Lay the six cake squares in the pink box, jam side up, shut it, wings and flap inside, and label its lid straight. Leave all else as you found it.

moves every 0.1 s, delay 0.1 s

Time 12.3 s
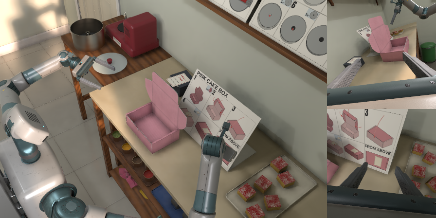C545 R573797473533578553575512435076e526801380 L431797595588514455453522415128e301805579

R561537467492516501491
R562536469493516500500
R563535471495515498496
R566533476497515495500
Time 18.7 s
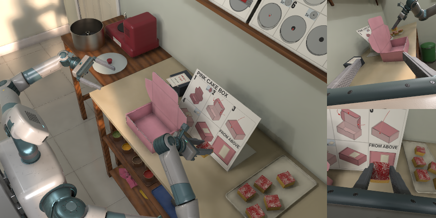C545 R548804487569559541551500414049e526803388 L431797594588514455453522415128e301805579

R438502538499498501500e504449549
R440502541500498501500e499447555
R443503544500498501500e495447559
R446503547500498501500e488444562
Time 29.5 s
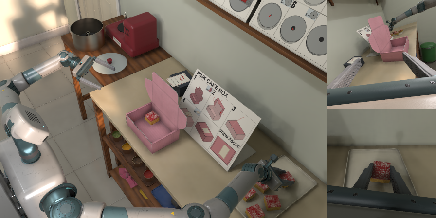C545 R641832464574560529536500407049e528780386 L431797594588514455453522415128e301805579

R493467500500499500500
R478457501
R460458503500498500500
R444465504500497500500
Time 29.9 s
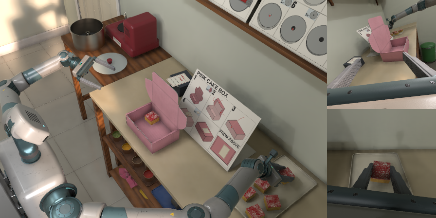C545 R638822464574560530537500407051e528777384 L431797594588514455453522415128e301805579

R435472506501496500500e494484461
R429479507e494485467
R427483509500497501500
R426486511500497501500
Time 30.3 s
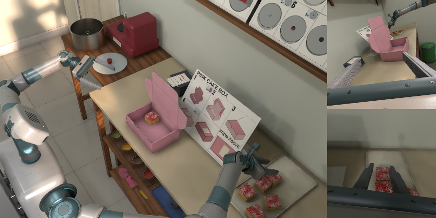C545 R617813466574560532540500408049e527771371 L431797594588514455453522415128e301805579

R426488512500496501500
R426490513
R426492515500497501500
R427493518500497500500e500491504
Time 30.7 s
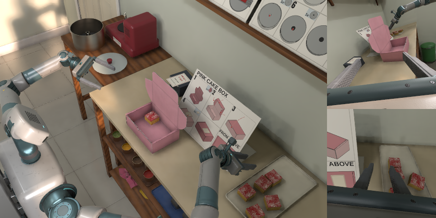C545 R593809470572560535543500410049e525768364 L431797594588514455453522415128e301805579

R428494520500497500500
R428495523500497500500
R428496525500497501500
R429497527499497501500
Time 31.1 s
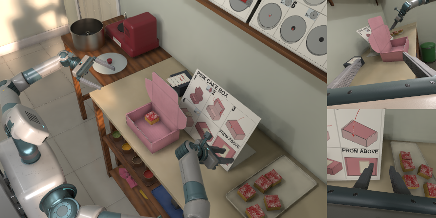C545 R570808477571559537546500411049e525766366 L431797594588514455453522415128e301805579

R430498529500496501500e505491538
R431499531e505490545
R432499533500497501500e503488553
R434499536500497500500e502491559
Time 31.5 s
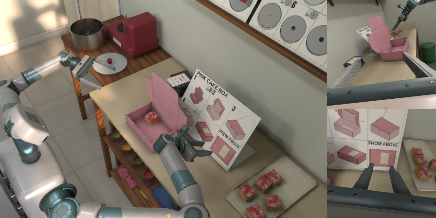C545 R548807487570560540550500413049e527763377 L431797594588514455453522415128e301805579

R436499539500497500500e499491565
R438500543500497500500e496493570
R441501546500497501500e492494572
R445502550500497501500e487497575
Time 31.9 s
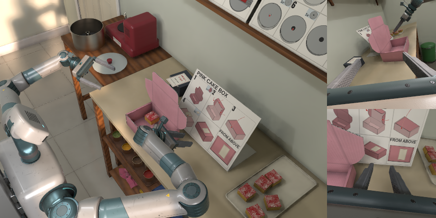C545 R527807500568560542552500415049e527760397 L431797595588514455453522415128e301805579

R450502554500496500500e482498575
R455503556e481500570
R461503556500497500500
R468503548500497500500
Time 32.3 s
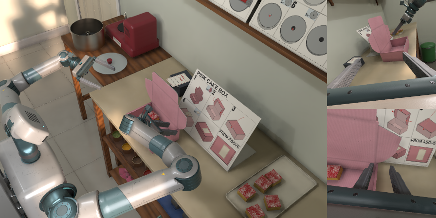C545 R512808518567560544555500417049e522759421 L431797595588514455453522415128e301805579

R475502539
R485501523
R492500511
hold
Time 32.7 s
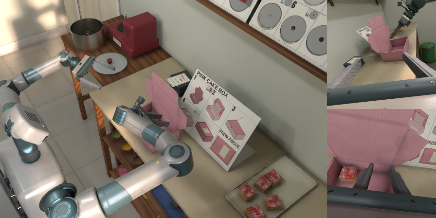C545 R504809531566560545557500418049e516760437 L431797595588514455453522415128e301805579

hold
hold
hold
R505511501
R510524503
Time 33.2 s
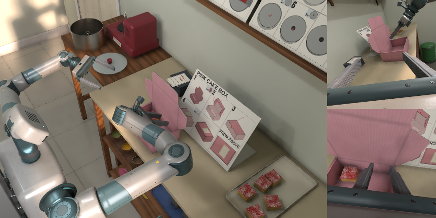C545 R504809531566560546557500418049e516760437 L431797595588514455453522415128e301805579

R514535504e505522498
R513538504
R509537502
R505535501
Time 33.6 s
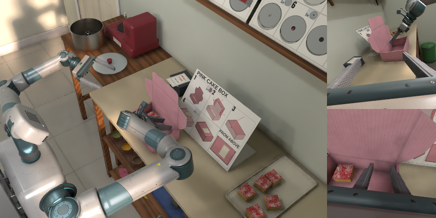C545 R508820533566560545557500418049e517766437 L431797595588514455453522415128e301805579

R502531499
R500526499
R500517499
R499509499500499501508
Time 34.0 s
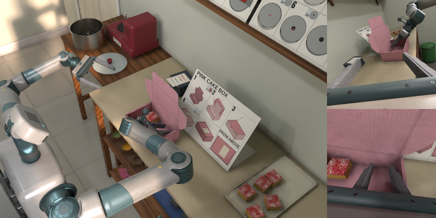C545 R509831533566560545557500418049e517775438 L431797595588514455453522415128e301805579

hold
hold
hold
hold
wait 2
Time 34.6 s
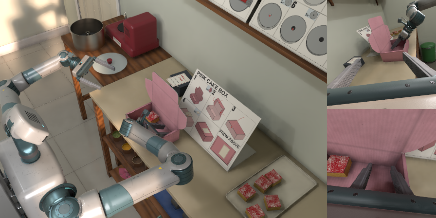C545 R509832533565561546558500418057e518775437 L431797595588514455453522415128e301805579

R501483499501500499500e500488499
R500466498e498477500
R497448495e499466496
R494442489500500500503e499464493
R502448475e506467477
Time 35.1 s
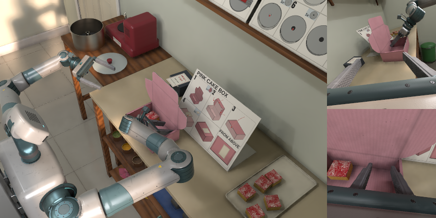C545 R509823533565560546558500418057e518769437 L431797595588514455453522415128e301805579

R514459461500500500503
R528475449500500501500
R537487443499500501503
R542495442e519500428
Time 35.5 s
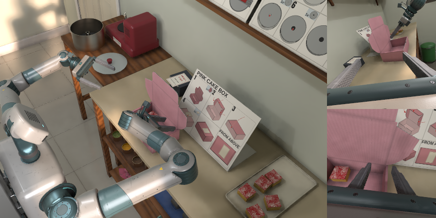C545 R512809523565560546558500418063e521760426 L430797595588514455453522415128e301805579

R544499442e515502426
R545502443499500501500e511504424
R546504443499500501505e507507423
R548505444e503510423
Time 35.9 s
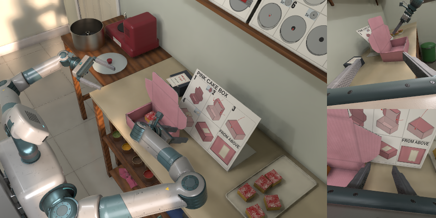C545 R527808502564561546558500419071e527761395 L431797595588514455453522415128e301805579

R549506445e499513424
R550506446e495514426
R550507447500500501503e491514429
R551507448e488513434
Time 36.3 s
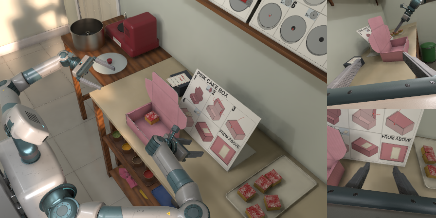C545 R541810487564562546558500419071e527764376 L431797594588514455453522415128e301805579

R551508448e485513440
R552508448499501500500e484512445
R552508449e483510450
R552508449e482508454
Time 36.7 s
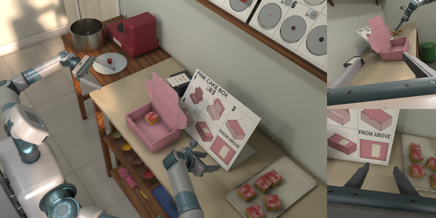C545 R560813469563563545558500418074e521769351 L431797594588514455453522415128e301805579

R552508449500500501500
R551508450
R548507453
R540507460500501500500
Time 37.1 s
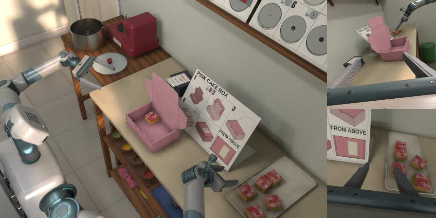C545 R577816453563564545558500418074e515772338 L431797594588514455453522415128e301805579

R532505469500501500500
R520502480
hold
R503499496
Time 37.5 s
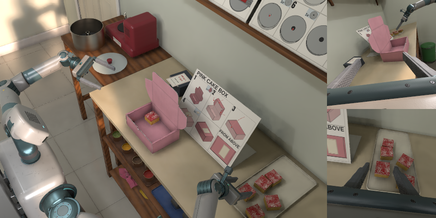C545 R587818443563564544557501418074e513773334 L431797594588514455453522415128e301805579

hold
hold
R504509504
R509519508e508501514
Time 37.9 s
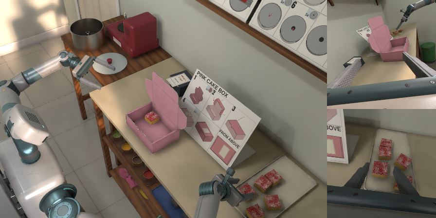C545 R587818443563564544557500418074e513773334 L431797594588514455453522415128e301805579

R514527511e510504517
R515528511
R514526510500500500500
R511523508
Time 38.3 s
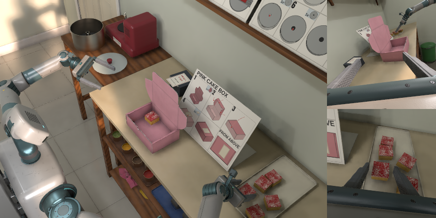C545 R592826446563564544557500418074e515774338 L431797594588514455453522415128e301805579

R508515505
R504508502
hold
hold
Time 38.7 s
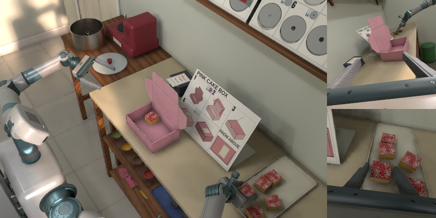C545 R595832448563564544557500418074e517777342 L431797594588514455453522415128e301805579

hold
R499499499500500500475
hold
hold
hold
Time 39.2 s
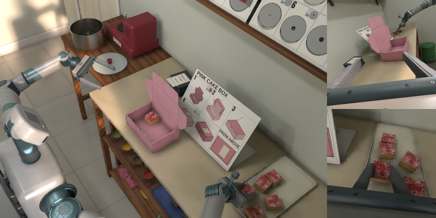C545 R594832448563564544557500418049e517777342 L431797594588514455453522415128e301805579

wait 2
R499484500
R495470502
R484459511
R470460519
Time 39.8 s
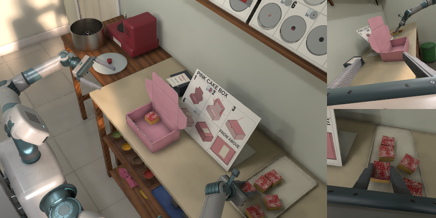C545 R594827448563564544557500418049e517775341 L431797594588514455453522415128e301805579

R457466529e506483515
R449474534
R445480537
R443485538
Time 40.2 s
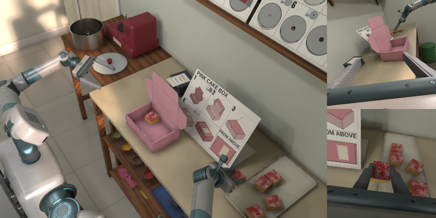C545 R580816458563564544557500418049e518771344 L431797594588514455453522415128e301805579

R442487539
R442489539e513488540
R442490540e513486545
R443491541e513486550
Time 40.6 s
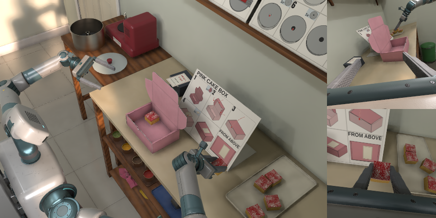C545 R560812472563564544557500418049e523767358 L431797594588514455453522415128e301805579

R443492541e512488554
R444492542e510487560
R444493543500499500500e507487564
R445493544e504486568
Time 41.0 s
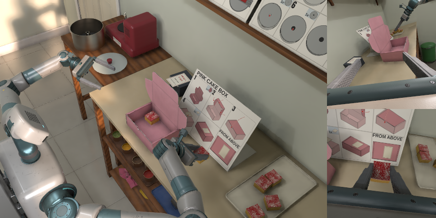C545 R542809486563564544557500418049e526762376 L431797594588514455453522415128e301805579

R446495545
R447495546
R449497548e493491576
R451497550e489491576
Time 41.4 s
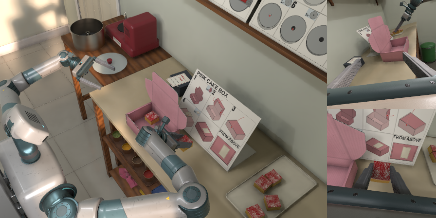C545 R527808500563564544558500418049e527759393 L431797595588514455453522415128e301805579

R453497552e484492576
R455498553e481497574
R457500555e477497572
R460501557
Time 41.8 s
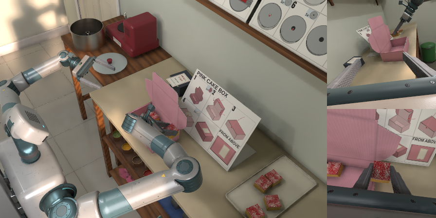C545 R510808520563564544558500418049e521756424 L431797595588514455453522415128e301805579

R463502556
R466502554
R472502546
R478501536
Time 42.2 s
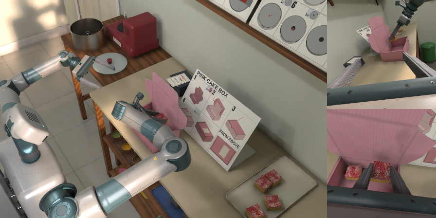C545 R500809536563565544558500418049e514757440 L431797595588514455453522415128e301805579

R486500522
hold
hold
hold
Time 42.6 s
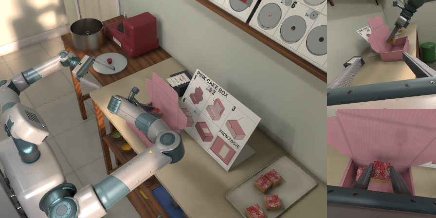C545 R496809543563564544558500418049e508758449 L431797595588514455453522415128e301805579

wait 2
R505511502
R509523505e501514503
R511534506e502519503
R510537506
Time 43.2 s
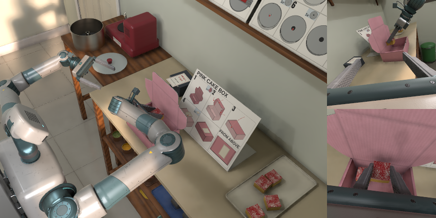C545 R497812544563564544558500418049e509760449 L430797594588514455453522415128e301805579

R507537503
R504535502
R502531500
R501526499
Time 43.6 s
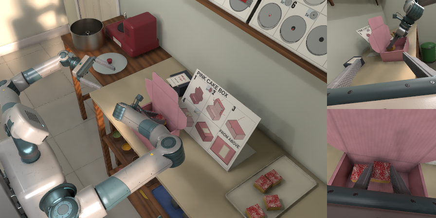C545 R500824546563564544558500418049e509767450 L431797595588514455453522415128e301805579

R500517499
R500509499500500501507
R499502499
hold
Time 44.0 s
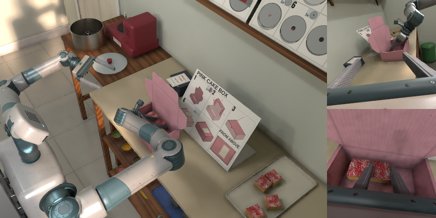C545 R500831546563564544558500418055e509772451 L431797594588514455453522415128e301805579

hold
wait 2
R500482499
R500465498500500499500
R496447495e498467497
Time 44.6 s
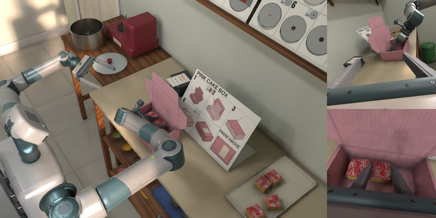C545 R500830546562565544558500418056e510770450 L431797595588514455453522415128e301805579

R494441488500500500503e499460492
R502446474e508465478
R514459458499499501503e518474461
R528474446498498501500e527485445
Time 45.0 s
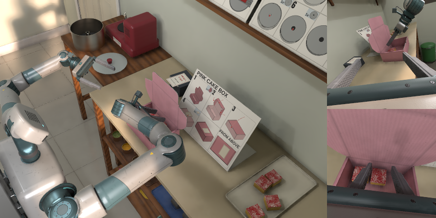C545 R499812542562564544558500419061e512758444 L430797595588514455453522415128e301805579

R537485441498497502500e530491434
R542493440498497502500
R543497440498497502505
R545500441498498502500
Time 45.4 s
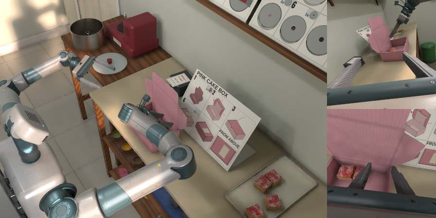C545 R509807526560566545560500420061e519756428 L431797594588514455453522415128e301805579

R547502443498498502500e517506425
R550503445498498501500e513507424
R552504447498498501504e508507426
R554505449498499501500
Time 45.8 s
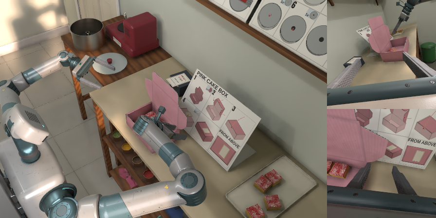C545 R526808506557568545563499422070e526758396 L431797595588514455453522415128e301805579

R556505451498499502500
R558506454
R560506456499499502503e495511444
R561506458
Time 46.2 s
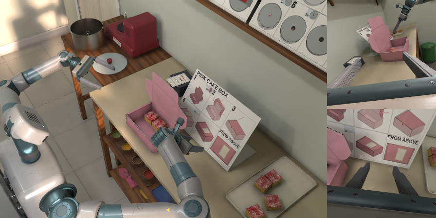C545 R542810492556570545564499423070e527762380 L431797594588514455453522415128e301805579

R562505459
R563505461500500501500
R564507462e493509468
R564507463499500501500
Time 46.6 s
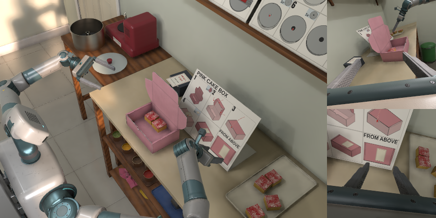C545 R562812479554571545564499423073e524765364 L430797594588514455453522415128e301805579

R564507463
R564506463499500501500
R564506464
R563506465500501501500
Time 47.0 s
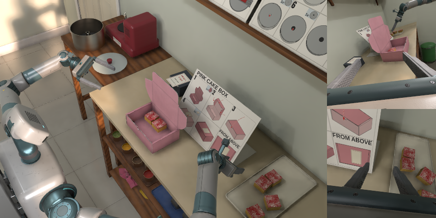C545 R583814468553573544565499424073e523768357 L431797594588514455453522415128e301805579

R559506468e502504503
R550505473
R539503479500500500500
R524502486
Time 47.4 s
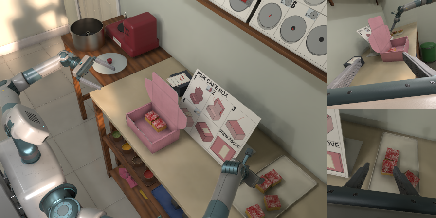C545 R603817457552574544564500423073e522770356 L431797594588514455453522415128e301805579

R512500493
hold
hold
hold
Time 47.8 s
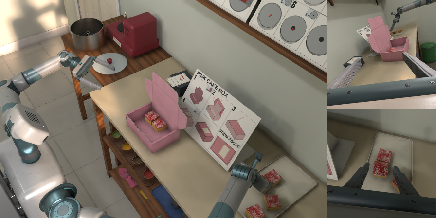C545 R609817454552574544564500424073e523770356 L431797594588514455453522415128e301805579

R504510503500499500500
R508521507500498500500
R511530509
R513531510
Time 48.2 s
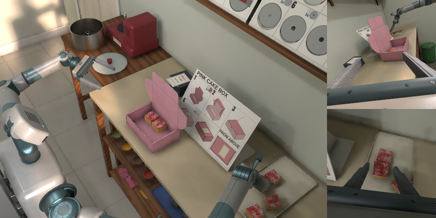C545 R610821455551574544565500424073e523771358 L431797594588514455453522415128e301805579

R511528509500499500500
R509523508
R506516505
hold
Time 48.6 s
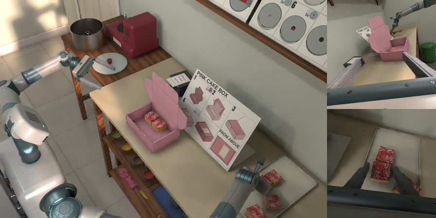C545 R614831459550574545566500425073e525777364 L431797594588514455453522415128e301805579

hold
hold
hold
R499499499500500500475
hold
